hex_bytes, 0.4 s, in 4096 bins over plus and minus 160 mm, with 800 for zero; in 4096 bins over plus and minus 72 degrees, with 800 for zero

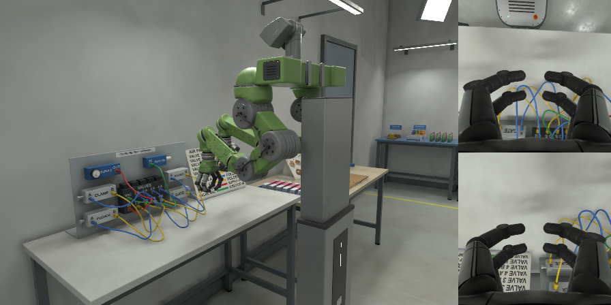R -21 359 1594, 0 100 0, -65 0 -76, 26, tips 19 -21 130, 18 21 130, -18 21 131, -18 -21 131. L -96 399 1368, 0 100 0, -64 0 -77, 26, tips 18 21 131, 18 -21 131, -18 -21 131, -18 21 131. Base. Camera 578, 0 16 99, 100 2 0

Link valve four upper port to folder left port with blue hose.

8178027F88007FC801CBB80080080080080080080080080080080080080A8027FF800800800CA48008008008008008008008008008008008002A6801801
